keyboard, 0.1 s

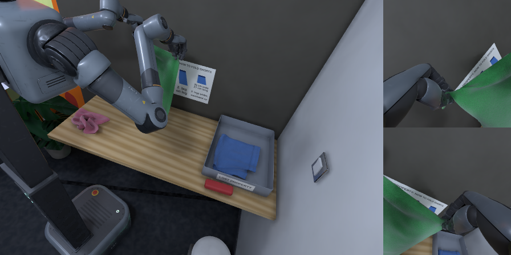R -13 432 936, 17 97 19, 60 -26 76, 0, tips 15 42 124, 24 52 124, 6 52 126, -13 47 121. L -209 428 1098, 16 96 23, -60 28 -75, 0, tips 16 -37 124, 24 -52 125, 6 -52 125, -13 -48 121. Base. Camera 954, 9 69 72, 99 -14 0

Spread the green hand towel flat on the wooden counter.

R> d3 w9 q1 L> f2 w5 q2
